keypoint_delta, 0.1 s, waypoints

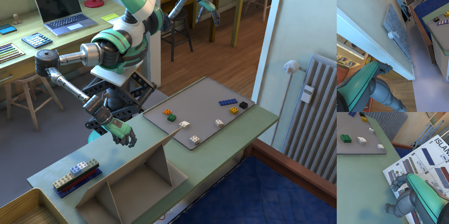R -174 1025 1028, 0 100 0, 98 0 -20, 41, tips 15 19 124, 23 74 125, 7 75 125, -10 40 66, -22 39 60. L 245 904 1932, 0 100 0, -92 0 38, 96, tips 15 12 123, 21 -106 124, 4 -106 125, -13 -107 122, -28 -104 102. Base. Camera 1115, 1 64 77, 100 -1 0

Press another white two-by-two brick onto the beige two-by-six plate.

R574505537493500481504500520t500499500i500500500m500501500r500500500l500500500 L500499500 B500500500
